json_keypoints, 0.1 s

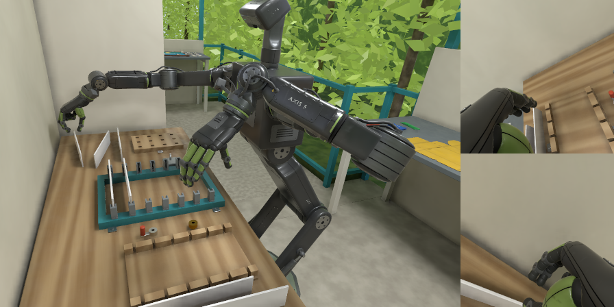R 675 -386 961, 5 -1 -100, 100 -3 5, 23, tips 15 28 124, 24 66 125, 7 66 126, -10 40 66, -22 40 59. L 349 338 1106, 0 0 -100, -97 -25 0, 96, tips 15 12 123, 21 -106 124, 4 -106 125, -13 -107 122, -28 -104 102. Base. Camera 547 893 1434, -37 -82 -43, -92 38 7
{"right": {"points": [669.3, -384.7, 1081.3, 653.9, -385.0, 960.3, 697.0, -386.1, 962.6], "thumb": [15.1, 27.9, 124.0], "index": [23.6, 66.0, 125.5], "middle": [6.7, 66.1, 125.6], "ring": [-9.8, 40.0, 65.9], "little": [-21.8, 39.6, 59.3]}, "left": {"points": [349.6, 338.3, 1226.1, 293.0, 323.8, 1106.3, 405.3, 352.7, 1105.9], "thumb": [15.0, 12.0, 123.1], "index": [21.1, -105.6, 124.2], "middle": [4.0, -106.2, 125.3], "ring": [-12.6, -106.9, 121.5], "little": [-28.1, -104.4, 102.2]}, "base": [0.0, 0.0, 0.000]}

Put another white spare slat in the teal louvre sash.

{"right": {"points": [668.2, -385.1, 1080.6, 652.6, -385.6, 959.6, 696.1, -386.0, 961.8], "thumb": [15.1, 28.0, 124.0], "middle": [6.7, 66.0, 125.6], "little": [-21.6, 39.6, 59.4]}, "left": {"points": [349.4, 338.2, 1226.2, 292.9, 323.7, 1106.4, 405.2, 352.7, 1106.0]}, "base": [-0.2, 0.1, 0.000]}
